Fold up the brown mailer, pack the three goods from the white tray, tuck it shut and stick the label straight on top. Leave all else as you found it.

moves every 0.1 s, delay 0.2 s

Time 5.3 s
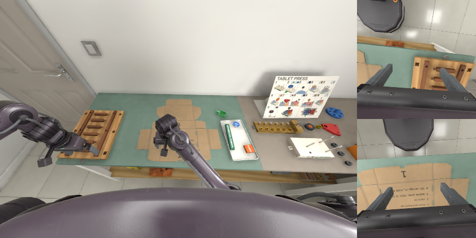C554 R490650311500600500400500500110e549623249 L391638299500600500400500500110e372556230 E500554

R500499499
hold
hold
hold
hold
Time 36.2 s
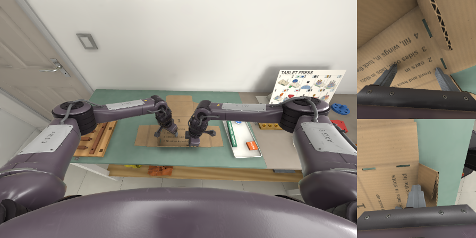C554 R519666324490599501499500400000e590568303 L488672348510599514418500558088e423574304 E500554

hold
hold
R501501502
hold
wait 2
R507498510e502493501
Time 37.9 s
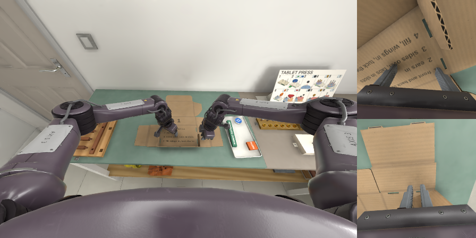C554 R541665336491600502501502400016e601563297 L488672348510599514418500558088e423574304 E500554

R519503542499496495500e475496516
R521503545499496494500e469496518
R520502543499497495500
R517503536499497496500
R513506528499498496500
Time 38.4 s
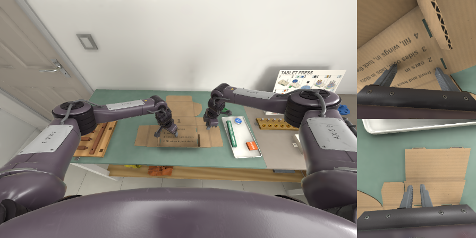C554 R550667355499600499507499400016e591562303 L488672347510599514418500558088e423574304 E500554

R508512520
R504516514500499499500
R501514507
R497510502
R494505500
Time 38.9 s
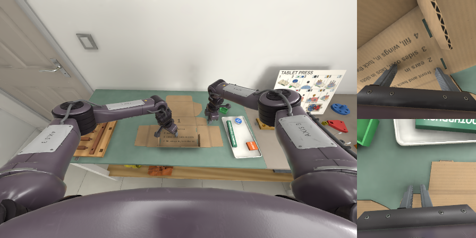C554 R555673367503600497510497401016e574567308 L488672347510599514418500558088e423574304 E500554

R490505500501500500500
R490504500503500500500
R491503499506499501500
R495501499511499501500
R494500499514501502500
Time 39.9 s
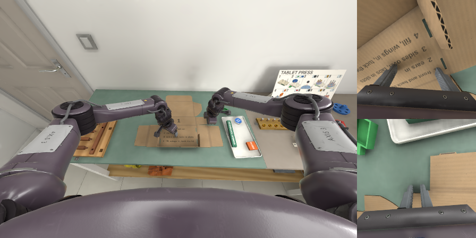C554 R553671368499597522495522403016e593566301 L488672347509599513418500558088e422574304 E500554

R485485500496498518500e512496494
R481485500494497516500
R478485500492497512500
R478486500491499507500
R476488501491500503500
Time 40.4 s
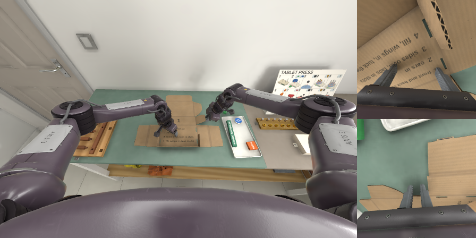C554 R546663367471595513492511401016e597564299 L488672347510599514419500558088e422574304 E500554

R474494501
R472500502
R470504501
R470506501
R472512500
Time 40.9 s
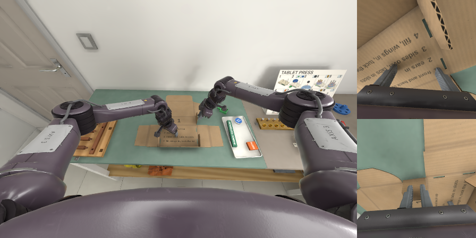C554 R534660368469595505491503400016e589564304 L488672347510599514418500558088e423574304 E500554

R476517501
R482522501
R488523500
R494515500
R498505500
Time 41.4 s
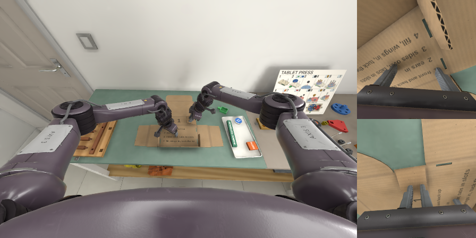C554 R520670368469595505491503400016e576571307 L488672347510599514418500558088e423574304 E500554

hold
hold
R503493500499500500540
R508483500499500500540e511487500
R516479501500500500540
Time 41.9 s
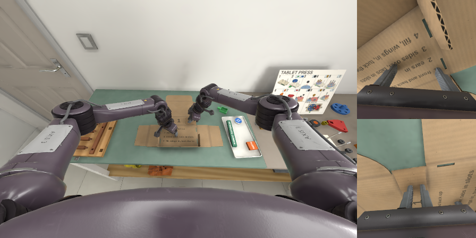C554 R520669368469595505492502400016e576570307 L488672347510599514418500558088e423574304 E500554

R522481500500500501540
R525487500500500501540
R526492500500500500540
R523497501500500498540
R519502500499499496540
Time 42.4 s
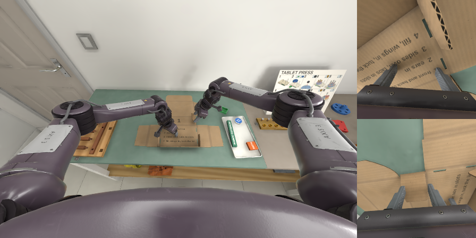C554 R530661368469595505491502400056e585565305 L488672347510599514418500558088e423574304 E500554

R512505498498498492533
R506506498498497487500
R503505498498496484500
R501504498498496484500
R498504499499497488500
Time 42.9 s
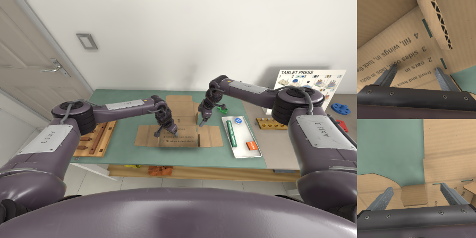C554 R538662367487599501496501400110e580562307 L488672347510599514418500558088e423574304 E500554

R494504499499498492500
R489504499
R485504498
R490502494
R495498489
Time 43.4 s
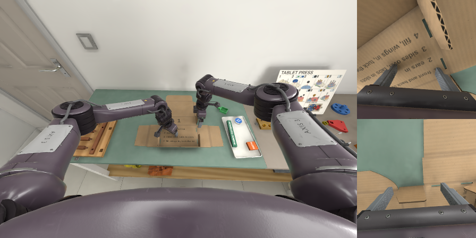C554 R535664366500600500500500400110e570563310 L488672347510599514418500558088e423574304 E500554

R499493487499500500500
R500489485497500500500
R500486481493500500500e504490500
R500485477491500500500e502490501
R500487473490500500500e501490502
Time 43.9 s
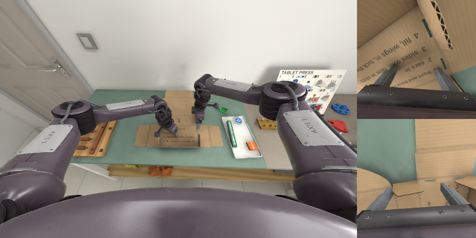C554 R532659361500600499499499400110e574561309 L488672347510599514419500558088e423574303 E500554

R501491470489500500500e501489500
R502495469490500500500e502489501
R502500468491500500500e504492500
R502505470492500500500e504498500
R502508474495500500461
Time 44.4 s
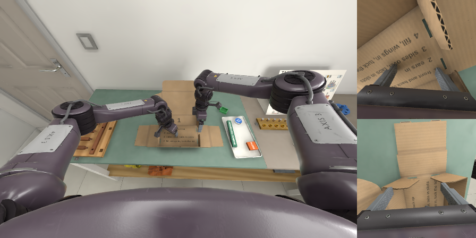C554 R532651347500599486499486401110e578552309 L488672347510599514418500558088e423574304 E500554

R502510483502500500500
R501511493507500500500
R501509498504500500500
R501506501501500500500
R501507503501500500500
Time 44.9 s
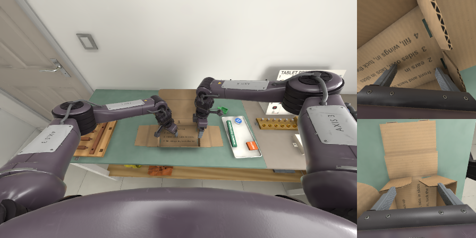C554 R532654341500600492499492400082e584552307 L488672347510599514418500558088e423574304 E500554

R501508503503500500495
R501510503505500500500
R501512502505500500494
R501514500
R501514498500500501496
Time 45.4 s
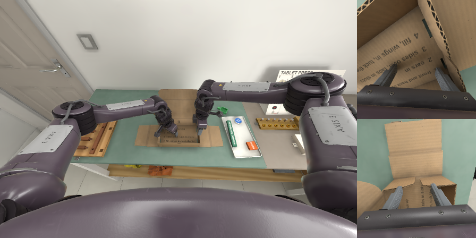C554 R532655343501600500499500400058e586552307 L488672348510599514418500558088e423575304 E500554

R501515497
R501514496
hold
hold
L499501498500498501460
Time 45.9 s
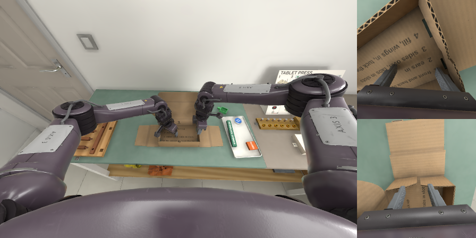C554 R532656343500600503499503400051e587553307 L488672348510599514418500558088e423575305 E500554

L499486497499495501460e497492502
L500466497498493501460e495483504
R502514497 L499454496498493501460e495481504
L495460496498494502460e493482502
L489470498498494502460e493480502
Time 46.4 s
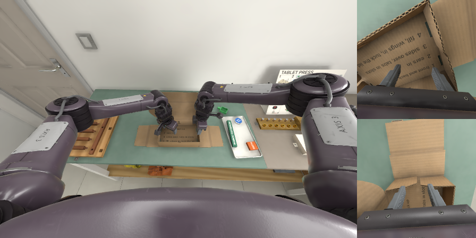C554 R532656342500600502499502400050e587552306 L488662346507599512414500551064e422571304 E500554

L482480499498494501460e489480500
L473488500497494501460e484486496
L462494500497493501470e477491491
L454498500497492501500e473496487
L449502500497492502500e472499484
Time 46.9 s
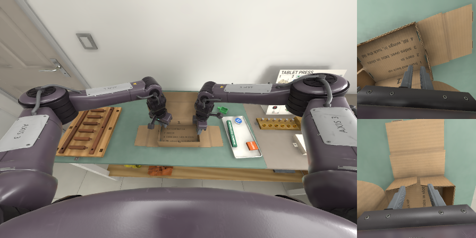C554 R532656342500600502499502400050e587553306 L475649345503600509408500539001e412560303 E500554

L449506500497492502500e475500484
L450513500497492502500e478503484
L452520499497492502500e482503486
L455524499498492502500
L458525500498492502500
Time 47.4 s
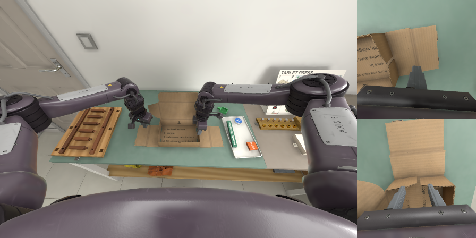C554 R532656342500600502499502400050e587553306 L447654344499600503403499524000e399560294 E500554

L466525500498493501500
L476524500498494501500
L486525500498495502500
L494523500499496501500
L499514500
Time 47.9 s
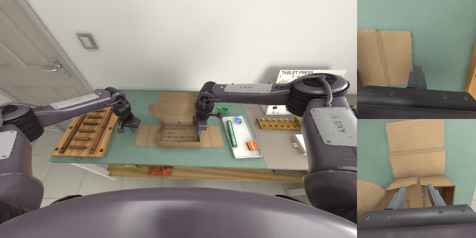C554 R532656342500600502499502400051e587553306 L430668344497600499401497511000e396565291 E500554

hold
L501500501500500501500
hold
hold
hold
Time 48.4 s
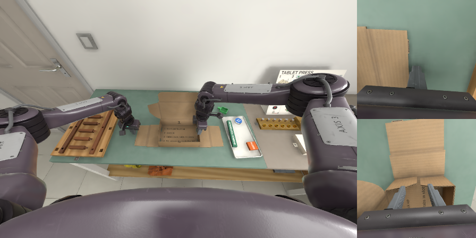C554 R532656342500600502499502400050e587553306 L429672344496600499401496510000e397567291 E500554

hold
L502499500
hold
L502499500
hold
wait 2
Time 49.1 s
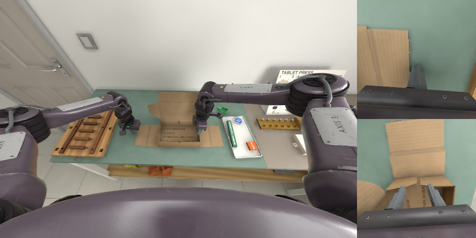C554 R532656342500600502499502400050e587553306 L430672344496600499401496510000e397567291 E500554

L502504500
L504507499
L508506499
L511502500
L511502500502500499500
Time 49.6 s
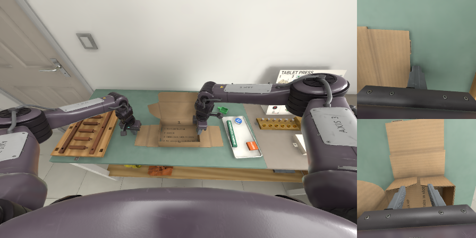C554 R532656343500600502499502400051e587553306 L431673344495600499401495509000e398568292 E500554

L507500500506500499500
L506499500512501499500
L507497500516500499500
L508494500518499498500
L509492500517498497500
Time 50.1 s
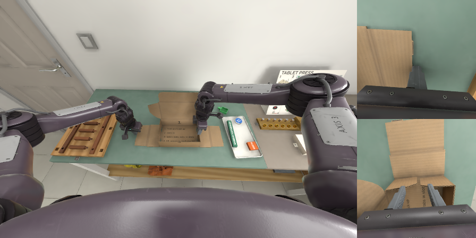C554 R532656342500600502499502400050e588553306 L432673344495599512401494508000e395568288 E500554

L509493500514497495500
L510494500510497494500
L510494500508497493500
L509494500508497492500
L508491500507499489500
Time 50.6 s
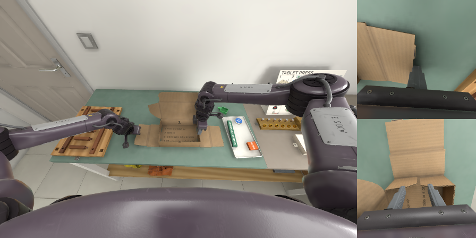C554 R532656343500600502499502400050e588553306 L433669344498592539400499499000e384567275 E500554

L507487500506502486500
L510485500504506485500
L514485501502509486500
L519488502501511486500
L523493504501513485500
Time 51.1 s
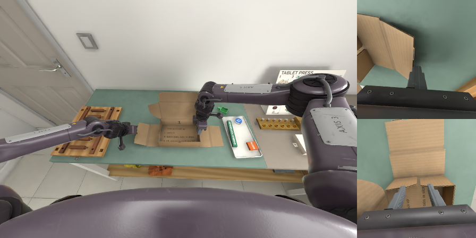C554 R532656343500600502499502400050e588553306 L436663344521586546402521505000e378564264 E500554

L528497506501513484500
L533502505500511485500
L530501504501506491500
L529498501500502498500e506503512
L529491499500498505500e506498514
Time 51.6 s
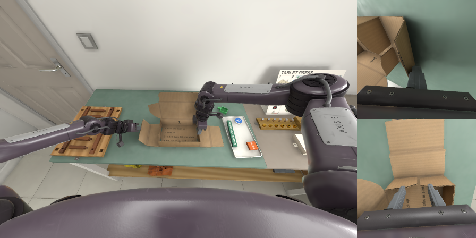C554 R532656343500600502499502400050e588553306 L447661347548577541412543523000e379565265 E500554

L527484499500494511540
L526482500501492514540
L526482500501492515540
L524485500502492515540
L521490500502492516540
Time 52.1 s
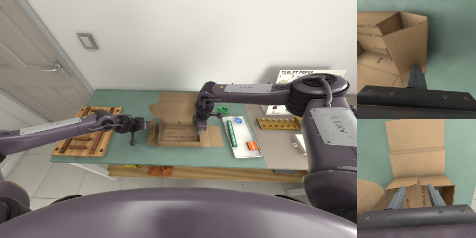C554 R532656343500600502499502400051e588553306 L462653347529584546404526514000e384565276 E500554

L519495500502491516540
L516498500502491515540
L509499501502495509529
hold
L499500501500499501500
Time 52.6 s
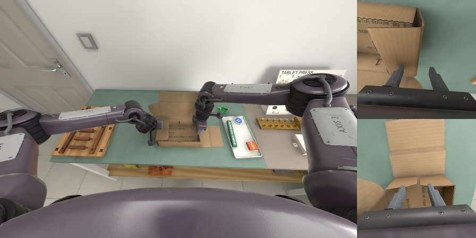C554 R532656342500600502499502400050e587553306 L470651346502586551400502502065e397569290 E500554

hold
hold
L504510501500500501522
L506518502
L506522501e507507503
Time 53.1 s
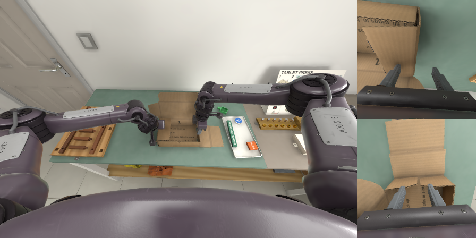C554 R532656343500600502499502400051e587553306 L470652347500586552400500501085e400570292 E500554

L503523500e506506502
L500522500500500501500e504507501
L496521500500500502500e504507500
L493519500500498503500e505506501
L494515500500498504460
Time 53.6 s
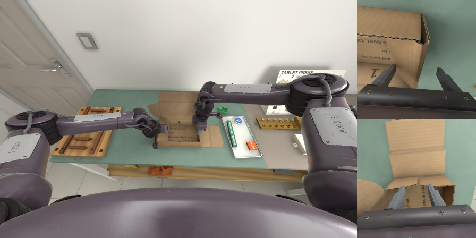C554 R532656342500600502499502400050e587553306 L471663347499586552400499500094e402573293 E500554

L499510500500500501460
L504506500500502498460
L506503500500502498500
L506501500500501498460
L506501500500500499460
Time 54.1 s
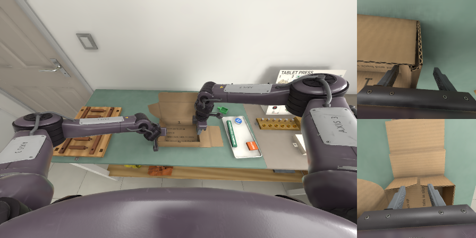C554 R532656342500600502499502400050e587553306 L471669347499585552400499501065e403575293 E500554

L504501500500500500460
L503501501500500500464
hold
hold
hold
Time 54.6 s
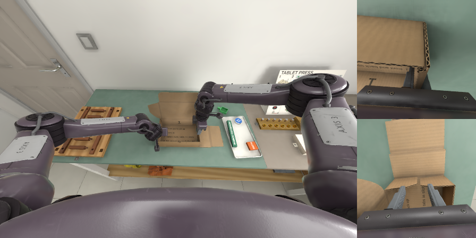C554 R532656342500600502499502400050e587553306 L473669347500586552400500501009e404576293 E500554

hold
L498501501500500500510
L497501501500500500507
L495501501
L494502501
L495505501
L497509500
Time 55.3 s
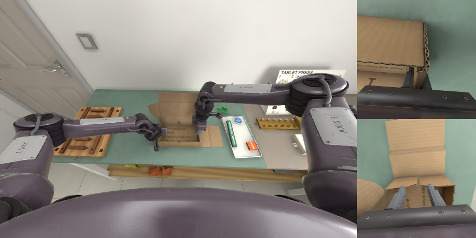C554 R531656343499600502499502400050e587553306 L471669347500586551400500501016e403575293 E500554

L497511500
L497513500500500501500
L496515501
L496517501
L495518501
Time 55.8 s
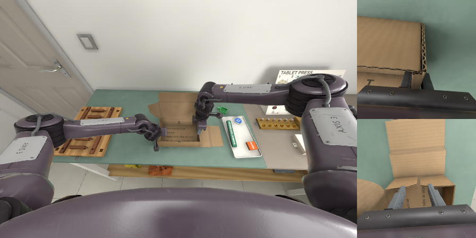C554 R531656343499600503499503400051e587553307 L472670347501586551400501501016e403576294 E500554

L495519501
hold
hold
L498513502
L500508502504500501484
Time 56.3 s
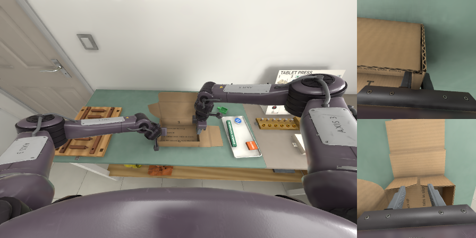C554 R531656344499600503499503400051e586553307 L471671348501587549400501501016e403577294 E500554

L502505502e503498503
L503504502e503499503
L503504502
hold
hold
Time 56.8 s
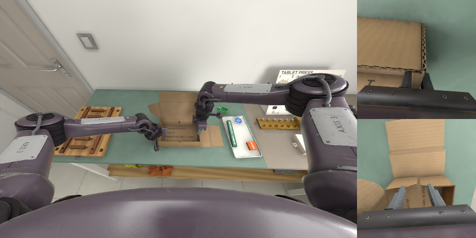C554 R532656343500600502499502400050e587553307 L473669347502586550400501502009e404575294 E500554

hold
hold
R507506497498504500500
R512499497498509500460
R516495497499512500460
R517492499500515500460
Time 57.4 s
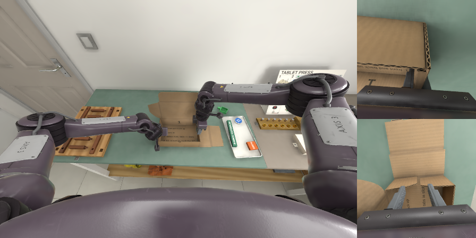C554 R533655342500600501495501400053e589553305 L473669347500586551400500501009e404576293 E500554

R517494500500517499460 L500507501501500500500
R517498500500517499462
R517500501500517500500e509500496
R517500502500517500500e508499496
R517500501500517499500
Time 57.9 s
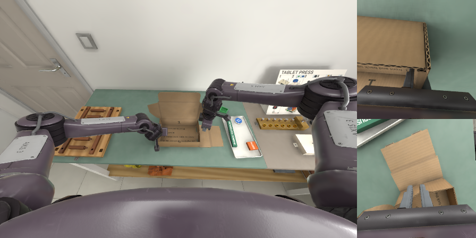C554 R541653342501600501468501405009e594553302 L472669346500586551400500501009e404575293 E500554

R517501500500517499500
R518502500500517500500
R518503501500517500500
R518505501500517499500
R519507501500517499500
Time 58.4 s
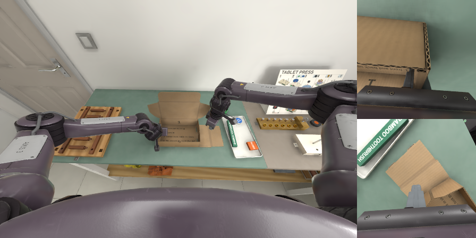C554 R551653342502600500439501421000e600553298 L472669346500586551400500501009e404575293 E500554

R519509501500517500500
R520510501500517500500
R520511500500517499500
R520512500500517499500e504504496
R520512501500517500500
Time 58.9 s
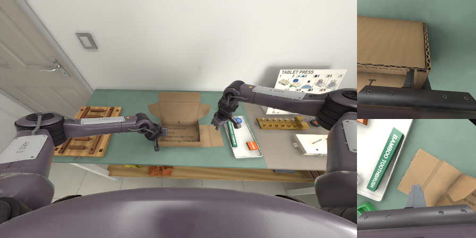C554 R562657343503600499416502445000e605556295 L472669346500586551400500501009e403575293 E500554

R519512501500517500500
R517515500500517499500
R513518500500516499500
R508520501500513500500
R504519500500510500500
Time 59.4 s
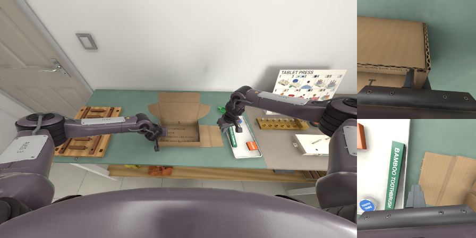C554 R573666343504600498402503479000e607561292 L472669346500586551400499501009e403576293 E500554

R501511499501506500500
R500503500
hold
hold
hold
